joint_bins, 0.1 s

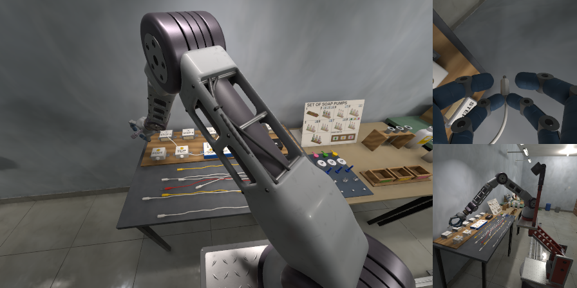R joints -35 52 90 -46 -19 29, 853 519 209, 49 63 -60, 30 52 80, 22, tips 18 -19 131, 18 19 130, -18 9 146, -18 -8 146. Torso joints 517. Base. Head -6 45. Camera 231 182 692, 71 -7 -70, -10 -100 0

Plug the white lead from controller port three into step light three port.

126 128 122 140 137 105 45 128 128 128 128 128 128 128 128 128 128 128 128 128 128 128 128 128 128
